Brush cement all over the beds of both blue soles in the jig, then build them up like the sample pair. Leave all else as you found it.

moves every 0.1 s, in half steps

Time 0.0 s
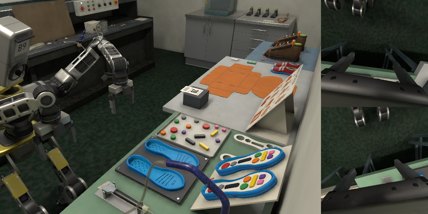C531 R411646422500600500561500579110e348603389 L458650501500600500561500579110e426593566

hold
R500498500 L500498500
R500490500e500490500 L500490500e500490500
R500480500e500480500 L500480500e500480500
R500472500e500470500 L500472500e500470500
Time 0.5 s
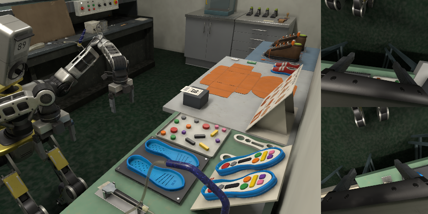C531 R411644422500600500561500579110e348601389 L458648501500600500561500579110e426591566

R500464500e500464500 L500464500e500464500
R500456500e500458500 L500456500e500458500
R500448500e500454502 L500448500e498454499
R500450500e500454502 L500450500e498456499
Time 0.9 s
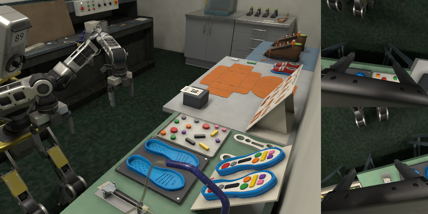C531 R411635422500600500561500579110e348592389 L458639501500600500561500579110e426583566

R500456500e500458500 L500456500e500458500
R500458500e500458500 L500458500e500458500
R500460500e500458500 L500460500e500458500
R500458500e500458500 L500458500e500458500
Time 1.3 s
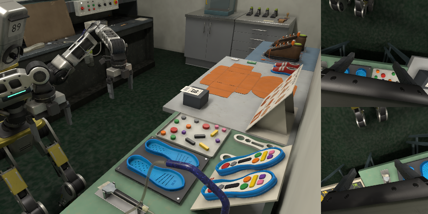C531 R411625422500600500561500579110e348583390 L458629501500600500561500579110e426574566

R500458500e500458500 L500458500e500458500
R500460500e500460500 L500460500e500460500
R500462500e500460500 L500462500e500460500
R500462500e500460500 L500462500e500460500
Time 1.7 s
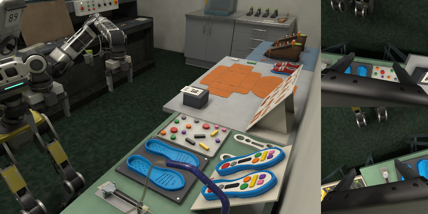C531 R411617422500600500561500579110e348574390 L458620501500600500561500579110e426565566

R500458500e500460500 L500458500e500460500
R500458500e500460500 L500460500e500460500
R500462500e500460500 L500462500e500460500
R500462500e500460500 L500460500e500460500
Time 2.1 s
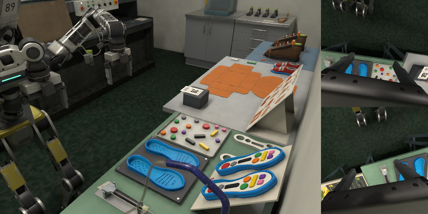C531 R411608422500600500561500579110e348566390 L458612501500600500561500579110e426556566

R500460500e500460500 L500460500e500460500
R500458500e500460500 L500460500e500460500
R500460500e500460500 L500460500e500460500
R500462500e500460500 L500460500e500460500
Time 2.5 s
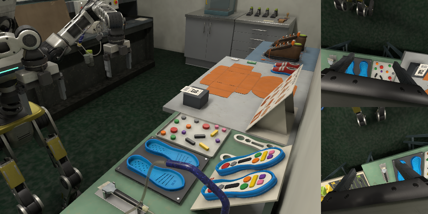C531 R411599422500600500561500579110e348557390 L458603501500600500561500579110e426547566

R500462500e500462498 L500462500e500460500
R500462500e500462498 L500462500e500460502
R500458500e500458500 L500458500e500460500
R500460500e500458500 L500460500e500460500
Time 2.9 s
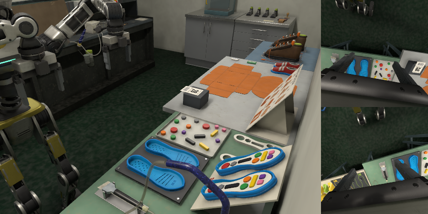C531 R411591422500600500561500579110e348548390 L458595501500600500561500579110e426539566

R500462500e500460500 L500462500e500460500
R500468500e500464498 L500468500e502462501
R500476500e499468496 L500476500e502468501
R500484500e500480498 L500486500e502480501
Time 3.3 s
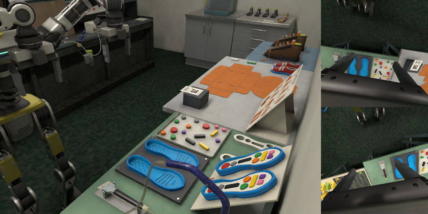C531 R411584422500600500561500579110e348541389 L458588501500600500561500579110e426531566

L500494500
hold
hold
hold
hold
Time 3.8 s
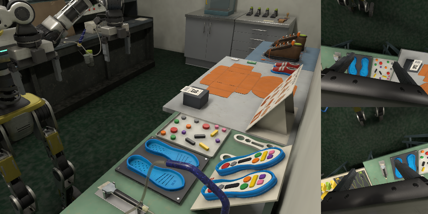C531 R411583422500600500561500579110e348540389 L458587501500600500561500579110e426530566

B500500501
B501500507
B502500518
B503500531
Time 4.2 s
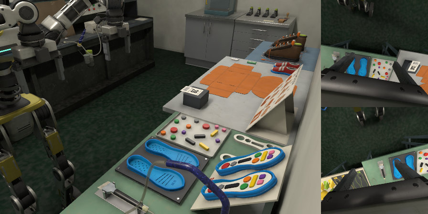C531 R414583424500600500559500581110e350540389 L458587505500600500558500581110e425530568

R502500502 L500500502 B503500543
L501500504 B504500553
R500500502 B505500562
B506501569
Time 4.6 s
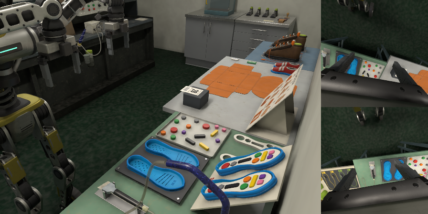C531 R426583438500600500544500590110e367540393 L456587526500600500544500590110e414530580

B506501574
B507500577
L498498502 B507500579
R500500500 B507501577
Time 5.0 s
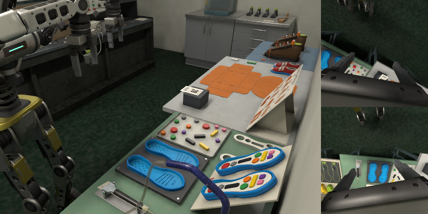C531 R439583460500600500523500597110e392540402 L448587552500600500523500597110e395530595

B506501574
B505500568
L501500498 B505500561
R499498497 B505500552
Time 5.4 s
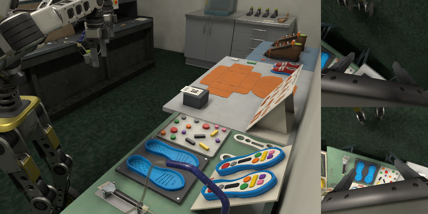C531 R445583481500600500503500600110e412540415 L437587573500600500503500600110e375530605

B504500542
R501500498 B502500531
B501500518
L499498497 B502500507
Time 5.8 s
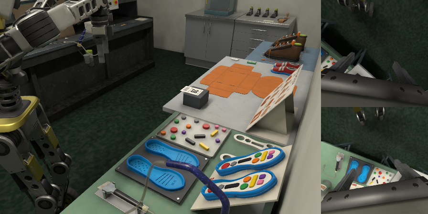C531 R447583489500600500495500600110e420540423 L431587580500600500495500600110e365530608

R501500498 L502500496 B507500500
B517500499
B528500500
R504502500 B539500500
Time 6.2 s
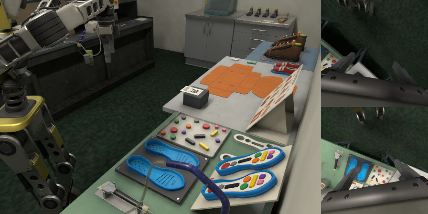C531 R455583489500600500495500600110e427540423 L439587580500600500495500600110e371530608

B548500500
B555500500
B560500500
B565500500
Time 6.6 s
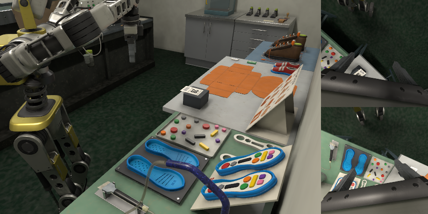C531 R479583490500600500495500600110e449540424 L464587581500600500495500600110e394530609

B568500500
B569500500
B567500500
B564500500
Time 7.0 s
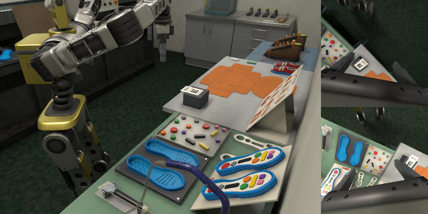C531 R509583492500600500495500600110e478540425 L493587583500600500495500600110e423530611

B560500500
B554500500
B546500500
B537500500
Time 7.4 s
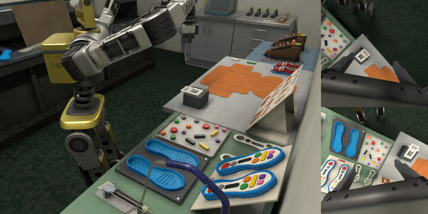C531 R531583493500600500495500600110e502540426 L516587584500600500495500600110e447530612

B527500500
B516500500
B506500499
B501500493
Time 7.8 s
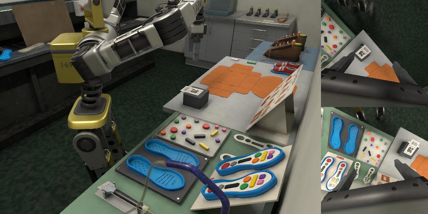C531 R537583493500600500496500600110e510540427 L522587584500600500495500600110e455530612

B501500482
B503500469
R504502497 L505500498 B504500457
R502500496 L503500497 B505500447
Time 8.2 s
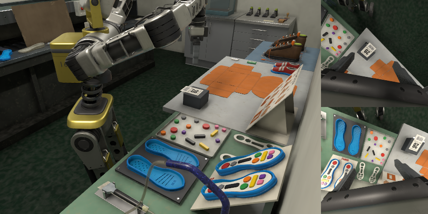C531 R537583482500600500506500600110e505540420 L531587574500600500506500600110e465530609

B506500439
B506500432
B506500426
L500500498 B507499422
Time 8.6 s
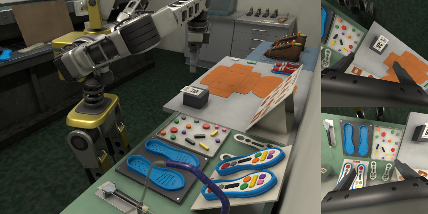C531 R534583459500600500526500596110e490540407 L548587551500600500526500597110e490530600

R498500498 B507499421
B507499423
B506500426
B506500431
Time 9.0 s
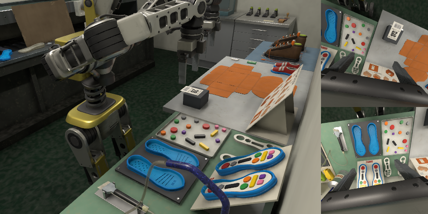C531 R526583436500600500547500588110e471540394 L560587522500600500547500588110e515530582

R500500502 B505500438
B505500446
L500500502 B504500456
R500500502 B503500467
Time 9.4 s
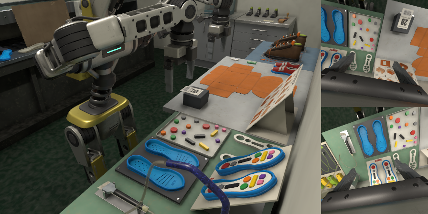C531 R517583422500600500560500580110e456540389 L564587502500600500560500580110e530530567

B501500480
L499500502 B500500492
R501498504 L499500504
hold
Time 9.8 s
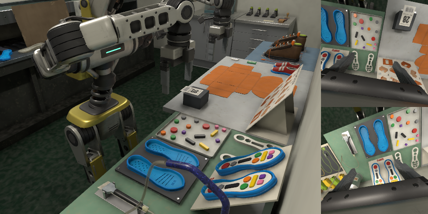C531 R516583421500600500562500578110e452540388 L564587500500600500562500579110e533530564

R502500500
hold
hold
hold
E498502
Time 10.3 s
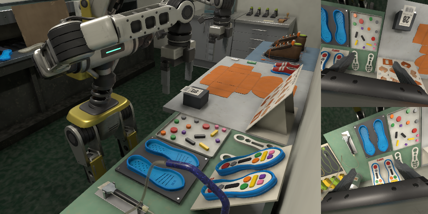C531 R516583420500600500562500578110e453540388 L564587500500600500562500579110e533530564

E486519
E465546
E445573
E437585
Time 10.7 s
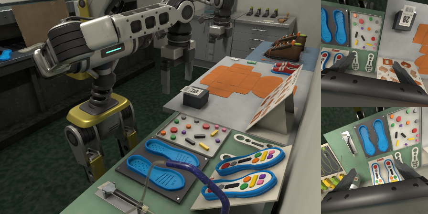C531 R516583420500600500562500578110e453540388 L564587500500600500562500579110e533530564

E446573
hold
hold
hold
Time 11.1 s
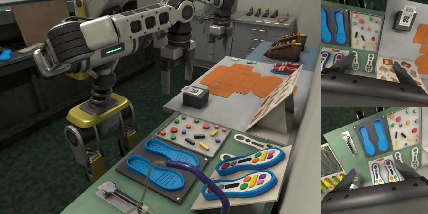C531 R516583420500600500562500578110e453540388 L564587500500600500562500579110e533530564

hold
hold
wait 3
L502500503
L503500510500496500500
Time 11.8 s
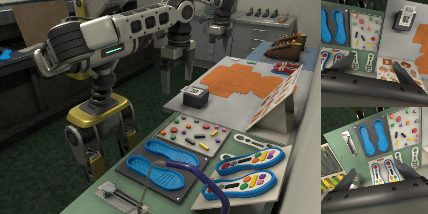C531 R516583420500600500562500578110e453540388 L565587500500600500562500579110e533530564

L506500517499494498500
L509498523499492498500e490504518
L510498529497490499500e487504522
L512500535497486499500e486510527
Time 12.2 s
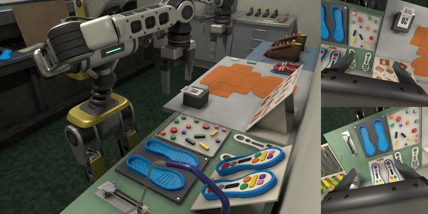C531 R516583420500600500562500578110e453540388 L567587505501600498556501583110e531531568

L513504541497484499500e485516533
L514506546496482500500e484520535
L512508547496482500500e483522538
L508514549494482501500e483528538
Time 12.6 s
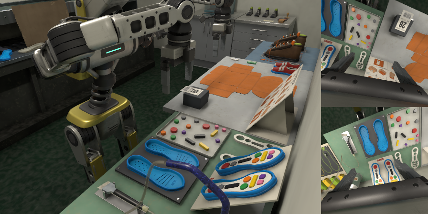C531 R516583420500600500562500578110e453540388 L569588515501600495545504589110e528536576

L507520547495482503500e483534541
L505524544493482504500e487540536
L501530537491484505500e488544535
L498534532492486507500e491548531
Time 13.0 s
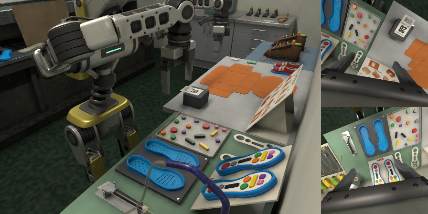C531 R516583420500600500562500578110e453540388 L570594524498599489533511594110e525544584

L496538521492488507500e497552525
L496542512492490510500e501556521
L493546500492492510500e507556512
L491546489492496510500e510560508
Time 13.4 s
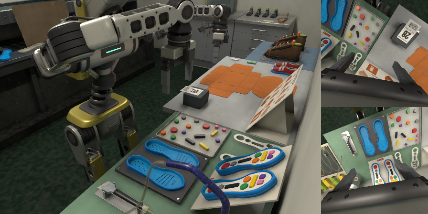C531 R516583420500600500562500578110e453540388 L569603525493598482526519595110e525556588

L489544478494500509500e516558500
L489540470495502508500e520554495
L487538463497506507500e527548486
L488532456499508505500
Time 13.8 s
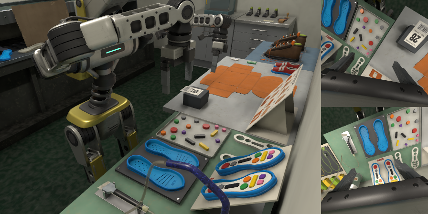C531 R516583420500600500562500578110e453540388 L566611518487597479527524593110e529567587

L487526452500510504500
Re500500500 L488522449501512502500e532528469
L490516448502514499500e532516469
L487512444502516496500e537508461
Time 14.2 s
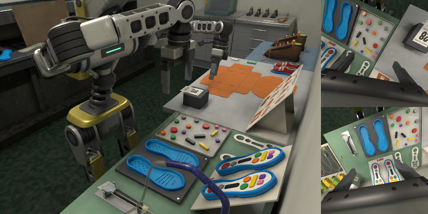C531 R516583421500600500562500578110e453540388 L564616508484597482536523591110e536574580

L490508448507514496500e536506459
L492502456508514493500e531500463
L492500460506514491500e528492465
L493498465508512490500e526486466
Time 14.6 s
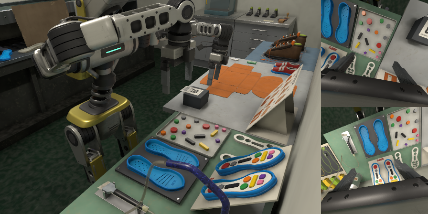C531 R516583420500600500562500578110e453540388 L562616498488599489546516588110e542574572

L498494469508510490500e523486468
L499494475508510490500e519486470
Re497496499 L499494479508508490500e515484475
L501494483506506491500e512484477
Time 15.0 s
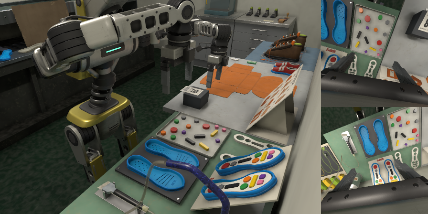C531 R516583420500600500562500578110e453539388 L561615493495600496552507585110e547571565

L502492487506506491500e509486480
L501494490505506492500e507486484
L500494493504504495500e506490487
L501496495502502496500
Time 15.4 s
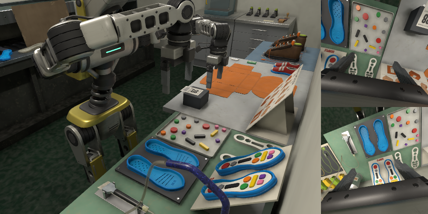C531 R516583420500600500562500579110e453539388 L562613491499600499555501583110e548568562

hold
L500500500502500499500
L500500500
hold
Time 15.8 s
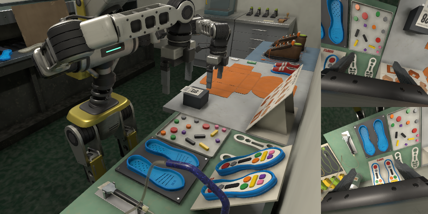C531 R516583420500600500562500578110e453539388 L562613491500600500555500583110e549568561

hold
R483524491504500507460 L505504497500490500460
R465550481510498513460 L509510492500480500460
R450572472514498520460 L515514486500470500460
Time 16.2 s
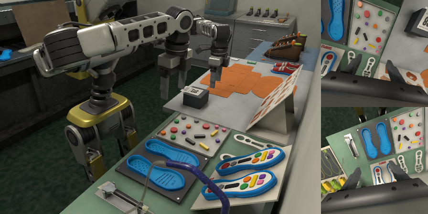C531 R511590418494600505561500579070e451542385 L563615490500600500547500588070e549568560

R442582470515498521469 L516516483500464500460e506500487
R437586470516496523500 L517516485500462500460e504494488
R439586469516496523500 L517516485500464500473e507500484
R438586467517498525500 L517516485500464500500e507508484
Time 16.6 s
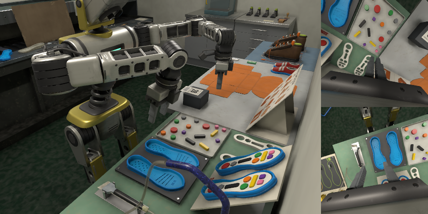C531 R498608411477596516560501580050e444554377 L567618486500600500521500598005e550568557

R438584467516498523500 L518518484498462501500e507506484
R438586467516496523500 L520518486500462500500e505502485
R440584466516496523500 L518516484499462498500
R440584466517498525500 L517516485499462498500
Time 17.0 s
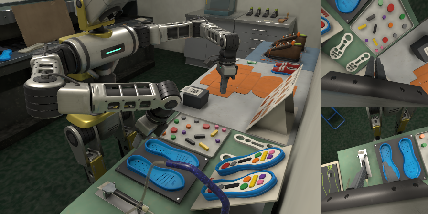C531 R485627404461588527558501582050e438566373 L571622483500600500493500600005e552569553

R440582466516498523500 L517516485500464500500
R439582469516496523500 L517518485500464500500
R443578471516496523500e493542500 L517518485500462500500
R455562476517496525500 L518516487500462500500
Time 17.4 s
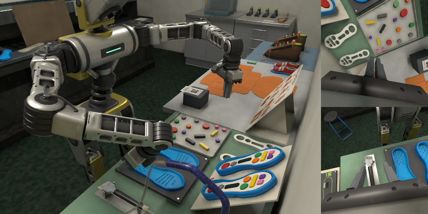C531 R473643398446575537556500583050e435576371 L574626480500600500465500594005e553570550

R466548483516496523500 L518516487500464500500
R468564482509498515500 L514516489500470500500
R467582480 L510510489498478501500
R475582485
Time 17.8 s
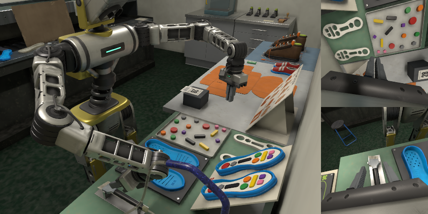C531 R466658394438567541555500584050e436585373 L577628478499600500448500585005e554571546

R488564491 L502500499499498498500
R498534497
R499510498 L500500500500500500500
R500500500500500500500
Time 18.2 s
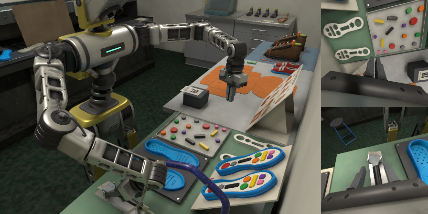C531 R465664393438568540555500584050e437590375 L577628478500600499447500585005e554571546

L500500500
hold
R501504502
R495520508
R490536511500502500500
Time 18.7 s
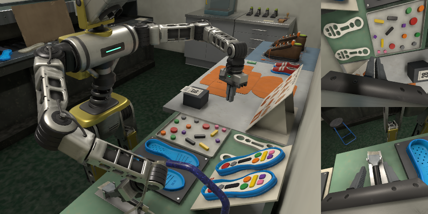C531 R464666394438568540555500584050e437591375 L577628478500600499447500585005e554571546

R487540510
R492536507
R496532505
R498526501
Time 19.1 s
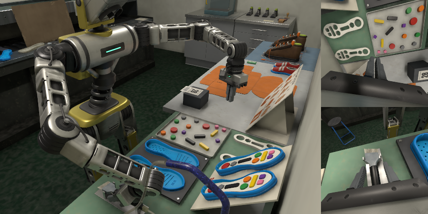C531 R463674395438567541555500583050e438595377 L577628478500600499447500585005e554571546

R500516500
hold
hold
hold
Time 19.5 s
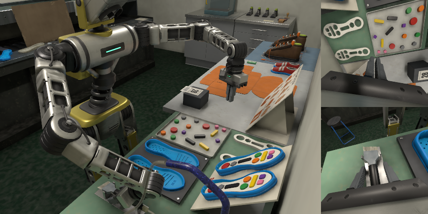C531 R463676395439568541555500583050e438596377 L577628478500600499447500585005e554571546

R500500500500500500460
R500500500500500500460
R500500500500500500461
hold
R500496500
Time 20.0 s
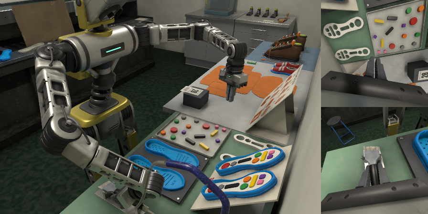C531 R463676395439568541555500583021e438596377 L577628478500600499447500585005e554571546

R501476502e497480490
R507458503499500498500
R516460507493498492500
R525472511489498486500
